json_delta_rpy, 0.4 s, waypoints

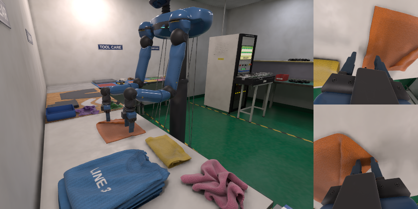R 501 -120 796, 1 3 -100, -28 -96 -3, 30. L 477 241 859, 0 -21 -98, -3 -98 21, 56. Base. Camera 819 1080 1278, -52 -80 -29, -84 55 -1

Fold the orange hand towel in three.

{"right": {"position": {"x": -0.3, "y": 0.8, "z": -2.4}, "rotation": {"roll": 0.1, "pitch": 0.1, "yaw": 0.0}, "grip": 0.21}, "left": {"position": {"x": 0.4, "y": 0.1, "z": -0.2}}}
